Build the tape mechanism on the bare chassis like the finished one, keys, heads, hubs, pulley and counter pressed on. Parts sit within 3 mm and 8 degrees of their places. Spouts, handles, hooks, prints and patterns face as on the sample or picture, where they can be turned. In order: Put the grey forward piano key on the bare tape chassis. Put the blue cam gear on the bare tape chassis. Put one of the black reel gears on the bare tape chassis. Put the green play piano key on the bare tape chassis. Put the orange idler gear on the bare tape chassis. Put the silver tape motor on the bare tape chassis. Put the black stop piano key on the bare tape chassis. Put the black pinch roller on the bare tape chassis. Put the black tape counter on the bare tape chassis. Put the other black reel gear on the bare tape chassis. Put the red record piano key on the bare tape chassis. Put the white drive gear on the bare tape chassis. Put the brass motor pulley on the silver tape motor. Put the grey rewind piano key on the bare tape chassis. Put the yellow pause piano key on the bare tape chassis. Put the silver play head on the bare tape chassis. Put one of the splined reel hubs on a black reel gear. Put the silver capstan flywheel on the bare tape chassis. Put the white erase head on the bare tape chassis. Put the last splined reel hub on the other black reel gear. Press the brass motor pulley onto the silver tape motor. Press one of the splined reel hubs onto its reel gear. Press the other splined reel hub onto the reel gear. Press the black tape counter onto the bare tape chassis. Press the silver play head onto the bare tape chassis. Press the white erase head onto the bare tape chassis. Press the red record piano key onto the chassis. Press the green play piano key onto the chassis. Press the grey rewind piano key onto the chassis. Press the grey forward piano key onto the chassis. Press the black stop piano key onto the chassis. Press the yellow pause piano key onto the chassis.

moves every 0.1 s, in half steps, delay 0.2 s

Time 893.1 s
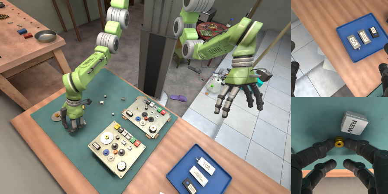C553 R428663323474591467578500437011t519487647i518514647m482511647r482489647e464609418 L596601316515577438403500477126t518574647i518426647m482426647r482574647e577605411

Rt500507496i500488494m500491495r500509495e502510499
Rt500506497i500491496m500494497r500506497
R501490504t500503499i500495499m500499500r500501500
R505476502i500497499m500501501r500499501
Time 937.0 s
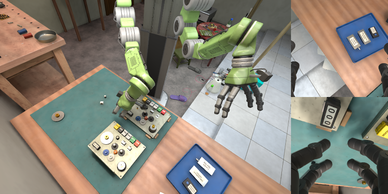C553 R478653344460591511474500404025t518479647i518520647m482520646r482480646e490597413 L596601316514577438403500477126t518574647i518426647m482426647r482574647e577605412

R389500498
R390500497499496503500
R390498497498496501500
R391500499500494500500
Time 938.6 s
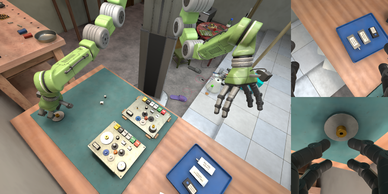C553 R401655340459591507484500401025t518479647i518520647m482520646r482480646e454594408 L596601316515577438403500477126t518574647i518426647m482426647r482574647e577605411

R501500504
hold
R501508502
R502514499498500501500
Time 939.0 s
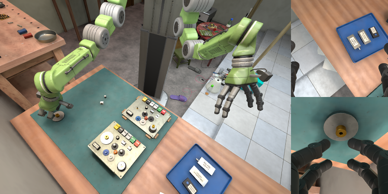C553 R401655340458591507485500401025t518479647i518520647m482520646r482480646e454594408 L596601316515577438403500477126t518574647i518426647m482426647r482574647e577605411

R502520499
R502520499
R501518502
R500512500
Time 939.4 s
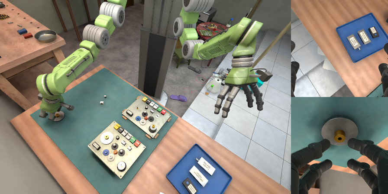C553 R401659340458591506485500401025t518479647i518520647m482520646r482480646e454595408 L596601316515577438403500477126t518574647i518426647m482426647r482574647e577605411

hold
hold
hold
R499500504t501505500i500495500m500495500r500505500
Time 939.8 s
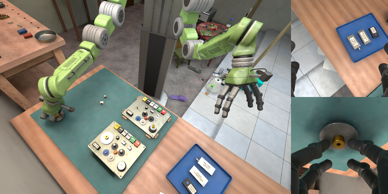C553 R401661339458591506485500401025t518479647i518520646m482520646r482480646e454594407 L596601316515577438403500477126t518574647i518426647m482426647r482574647e577605411

hold
Rt500505500r500505500
Rt500505500i500495500m500495500r500505500
Rt500505500i500500499m500495500r500505500
Rt500501500i500501500m500495500r500505500
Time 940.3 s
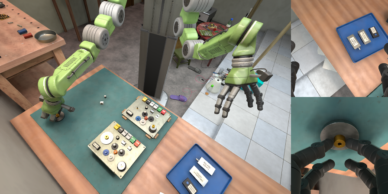C553 R401661339458591506485500401015t518485647i518516647m482515647r482485647e454594408 L596601316515577438403500477126t518574647i518426647m482426647r482574647e577605411

Rt500508497i500488496m500490496r500510496
Rt500514493i500475489m500481490r500519490
Rt500520489i500467483m500475484r500525484
Ri500469484m500479487r500521487
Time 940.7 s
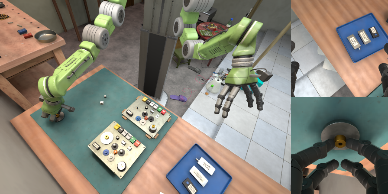C553 R401661339458591506485500401012t518487646i518515646m482506644r482494644e454594408 L596601316515577438403500477126t518574647i518426647m482426647r482574647e577605411

R501500504t500519491i500471486m500481490r500519490
Rt500513495i500480492m500489495r500511495
Rt500509497i500485495m500494498r500506498
Rt501512495i500482493m500491496r500509496
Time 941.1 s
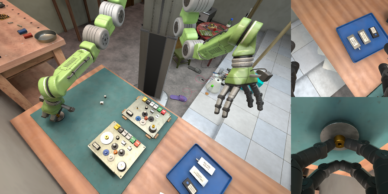C553 R401661339458591506485499401011t518487646i518514646m482505643r482495643e454595408 L596601316515577438403500477126t518574647i518426647m482426647r482574647e577605411

Rt501515494i500479491m500487494r500513494
R504492505t500518492i500475488m500483491r500517491
R508478505t500520491i500472486m500481489r500520489
R531464508499500498500t500518491i500474487m500483490r500517490
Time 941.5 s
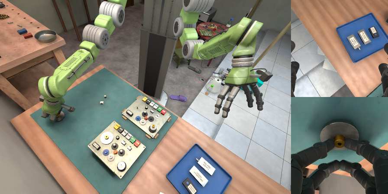C553 R401661339458591506485500401011t518487647i518514646m482505644r482495644e454595408 L596601316515577438403500477126t518574647i518426647m482426647r482574647e577605411

R564460511t500511495i500482493m500491496r500509496
R593468517i500483493m500492496r500508496e547532524
R607476519t500513494i500480491m500489494r500511494e552534521
R611484518t500515493i500477489m500486493r500514493
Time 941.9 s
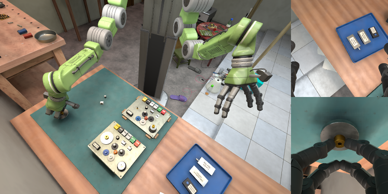C553 R413654341459591506485499401011t518487647i518514647m482506644r482494644e461600412 L596601316515577438403500477126t518574647i518426647m482426647r482574647e577605411

R611490518t500518492i500474487m500483491r500517491
R609492518t500520490i500472485m500481489r500519489
R609492518t500521489i500469483m500478487r500522487
R611490518
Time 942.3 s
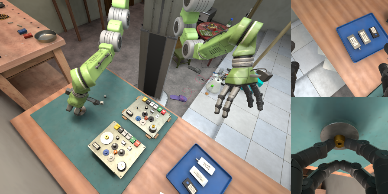C553 R435652344459591506485499401011t518487647i518514646m482505644r482495644e471605417 L596601316515577438403500477126t518574647i518426647m482426647r482574647e577605411

R611490518
R611490518
R611490518
R611490518
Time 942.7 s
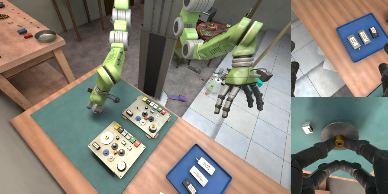C553 R458650348458591506485499401010t518488646i518514646m482505643r482495643e481605421 L596601316515577438403500477126t518574647i518426647m482426647r482574647e577605411

R611490518
R611492519
R609490518
R606494517e545482496
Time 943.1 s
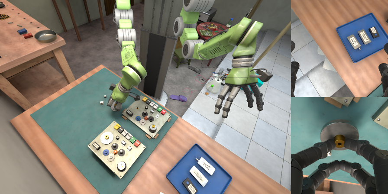C553 R481649351458591506485499401010t518488646i518514646m482505643r482495643e491602422 L596601316515577438403500477126t518574647i518426647m482426647r482574647e577605411

R597498516
R576510515
R544518510
R517522505
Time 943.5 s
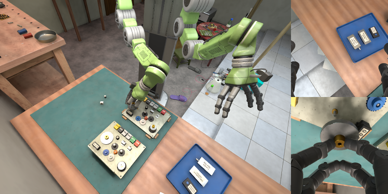C553 R501649354458591506485500401010t518488646i518514646m482505643r482495643e500598422 L596601316514577438403500477126t518574647i518426647m482426647r482574647e577605411

hold
R499500503
hold
hold
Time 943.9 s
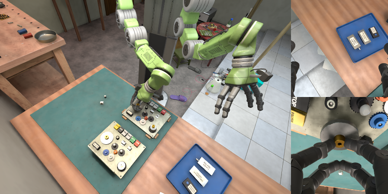C553 R503652354459591506485500401010t518488646i518514646m482505643r482495643e501599422 L596601316515577438403500477126t518574647i518426647m482426647r482574647e577605411

hold
R499502503
R497504503
R495506504501500502500
R497506503
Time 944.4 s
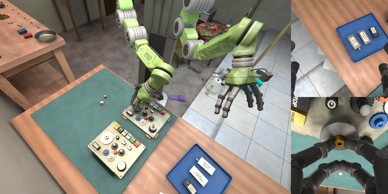C553 R503653354459591506485500401010t518488646i518514646m482505643r482495643e501600422 L596601316514577438403500477126t518574647i518426647m482426647r482574647e577605411

R499508503
R501508502
R499510503
R499510503
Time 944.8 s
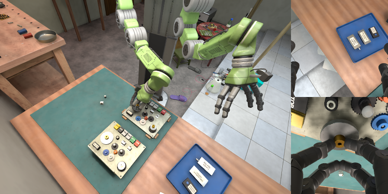C553 R502654354458590507485500401010t518488646i518514646m482505643r482495643e501600422 L596601316514577438403500477126t518574647i518426647m482426647r482574647e577605411

R499508503
R499504503
hold
hold
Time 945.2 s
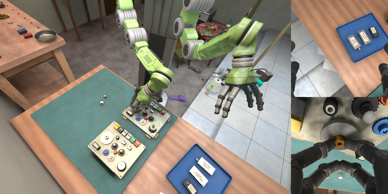C553 R502657354458590507485500401010t518488646i518514646m482505643r482495643e501601422 L596601316514577438403500477126t518574647i518426647m482426647r482574647e577605411

R499500504t500516493i500476489m500483491r500517491
Rt500506498i500491497m500494497r500506497
Rt500499500i500501500m500501500r500499500
Rt500499500i500501500m500501500r500499500
Rt500498500i500501500m500501500r500499500
Rt500498500i500502500m500502500r500498500
Rt500494500i500505500m500507501r500493501
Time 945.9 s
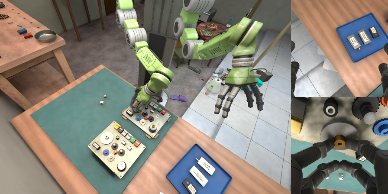C553 R503657354458591506485500401015t518485647i518516646m482508644r482493644e501601422 L596601316514577438403500477126t518574647i518426647m482426647r482574647e577605411

Rt500493500i500507500m500509502r500490502
Rt500493500i500507500m500509502r500491502
Ri500506500m500507501r500493501
R499498503t501497500r500496501
R497484503i500503501m500503501
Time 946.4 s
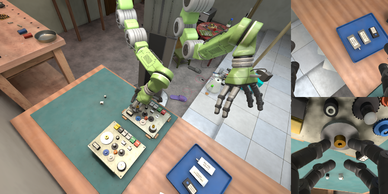C553 R503657354458591507485500401027t518479646i518522646m482516646r482483646e501601422 L596601316514577438403500477126t518574647i518426647m482426647r482574647e577605411

R491472503i500501500m500501500
R464474507499496498500t500507498i500490498m500491497r500509497
R434486511500494500500t500516495i500479493m500479492r500520492
R412496515500492500500t500502501i500498501m500502501r500498501
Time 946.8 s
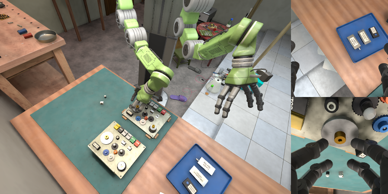C553 R501654354458591506485500401032t519477646i518524646m482519646r482481646e499601423 L596601316514577438403500477126t518574647i518426647m482426647r482574647e577605411

R402498516500492500500r500491503
R400500517500492500500
R402502518501492502500
R402502518501492502500i500501500
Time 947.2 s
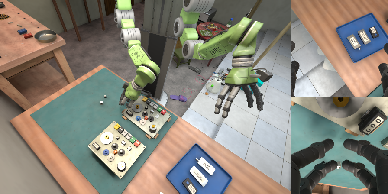C553 R483653357459591504491500400021t519481647i518518646m482517646r482483646e490607430 L596601316514577438403500477126t518574647i518426647m482426647r482574647e577605411

R402502516501492502500
R405500515498492501500m500501500
R416502515498492501500
R443508512
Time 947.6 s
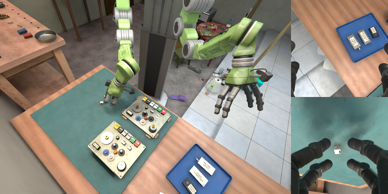C553 R463653360458591502497500400024t519480647i518520647m482520647r482480647e482612435 L596601316514577438403500477126t518574647i518426647m482426647r482574647e577605411

R469514507501498502500
R489510504
hold
hold
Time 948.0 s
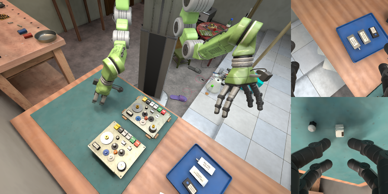C553 R453656361458591500500500400024t519480647i518520647m482520647r482480647e479614437 L596601316515577438403500477126t518574647i518426647m482426647r482574647e577605411

hold
R498506501
R498516501500498500500
R500522500
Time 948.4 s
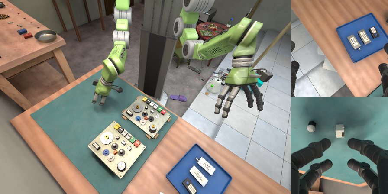C553 R453656361458591500500500400024t519480647i518520647m482520647r482480647e479614437 L596601316514577438403500477126t518574647i518426647m482426647r482574647e577605411

R500522500500498500500
R500518500
R499514503
Re498520501
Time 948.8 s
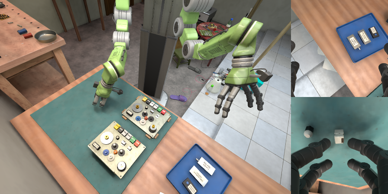C553 R453660361457591500501500400024t519480647i518520647m482520647r482480647e479616437 L596601316515577438403500477126t518574647i518426647m482426647r482574647e577605411

hold
hold
hold
Rt500506500i500495500m500495500r500505500
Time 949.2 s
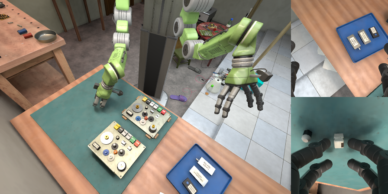C553 R453662361458591500501500400024t519480647i518520647m482520647r482480647e479617437 L596601316515577438403500477126t518574647i518426647m482426647r482574647e577605411

hold
Rt500506500i500495500m500495500r500505500
Rt499506500i500495500m500495500r500505500
Ri500495500m500495500r500505500
Rt500501499i500499500m500495500r500505500
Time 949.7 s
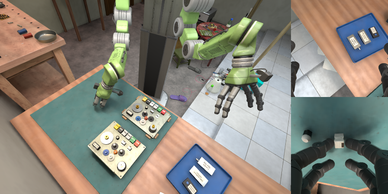C553 R453662361458591500501500400013t519486647i518515647m482515647r482485647e479617437 L596601316514577438403500477126t518574647i518426647m482426647r482574647e577605411

Rt500507497i500491496m500493497r500507497
R499500503t500517492i500477489m500480490r500520490
Rt500525487i500466481m500471482r500529482
Rt500526485i500465479m500473482r500527482
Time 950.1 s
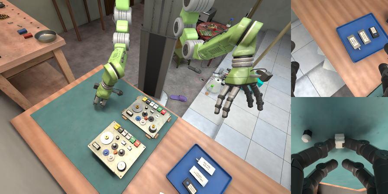C553 R453662361458591500501500400010t518488647i518514647m482508645r482492645e479617437 L596601316514577438403500477126t518574647i518426647m482426647r482574647e577605411

R503490501499494498500t500525486m500474483r500526483
R508474499499484498500t500524487i500466481m500475485r500525485
R523464494500468500500i500465480
R543464489500454500500
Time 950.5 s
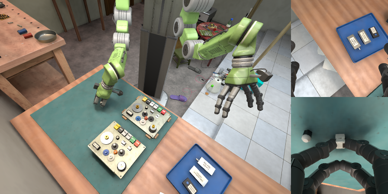C553 R453660361458591498504500400007t518490646i518514646m482505643r482495643e480617438 L596601316515577438403500477126t518574647i518426647m482426647r482574647e577605411

R558470485500444500500
R566476483500440500500t500523487i500466481m500476485r500524485
R568482482500440500500
R569486479500440500500
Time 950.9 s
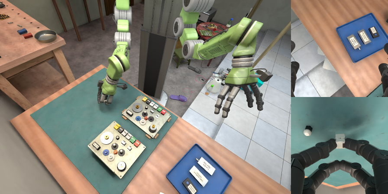C553 R463654357461591485537500407007t518490646i518514646m482505643r482495643e482618442 L596601316515577438403500477126t518574647i518426647m482426647r482574647e577605411

R570488481500442500500
R570490483499442498500
R570490483499440498500
R570490483499440498500
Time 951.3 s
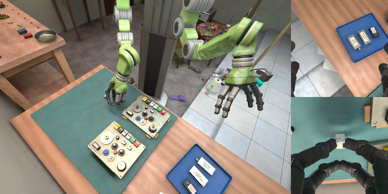C553 R478651353470591470572501430008t518490646i518514646m482505643r482495643e485620444 L596601316515577438403500477126t518574647i518426647m482426647r482574647e577605411

R570488483500440500500
R572490482500440500500
R570490483499440498500
R571488485499440498500
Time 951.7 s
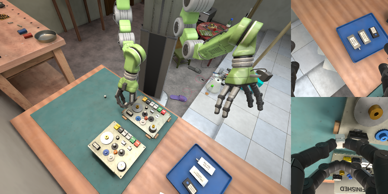C553 R493649348485591461594501466007t518490646i518514646m482505643r482495643e487620443 L596601316515577438403500477126t518574647i518426647m482426647r482574647e577605411

R572490487499440498500
R571490485497440499500
R572492487499440498500
R572492487500440500500
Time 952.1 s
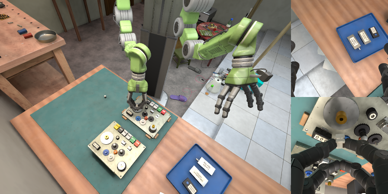C553 R509647345504591458600500508007t518490646i518514646m482505643r482495643e489619440 L596601316515577438403500477126t518574647i518426647m482426647r482574647e577605411

R572494487500440500500
R570498488499440498500
R568506488499440498500
R562520490497440499500
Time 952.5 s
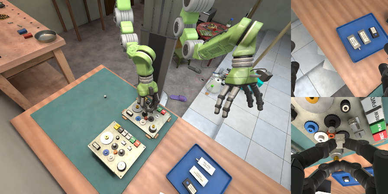C553 R524647341521591464587500549007t518490646i518514646m482505643r482495643e492616433 L596601316515577438403500477126t518574647i518426647m482426647r482574647e577605411

R545530494497452499500
R522534501500476500500
R503526503500492500500
R497514503
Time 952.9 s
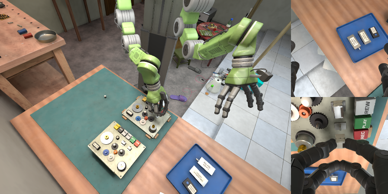C553 R536651339533591473563500577007t518490646i518514646m482505643r482495643e494614428 L596601316515577438403500477126t518574647i518426647m482426647r482574647e577605411

R497502503t500523488i499466480
hold
hold
hold
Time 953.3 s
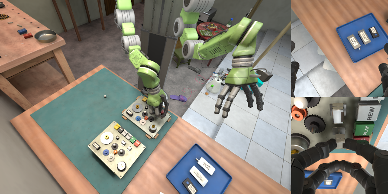C553 R536654340533591474562500578007t518490646i518513646m482505643r482495643e494615428 L596601316515577438403500477126t518574647i518426647m482426647r482574647e577605411

R496502501500502500500
R496506499
R496508501
R499506503i499467481m500477486
R499508503
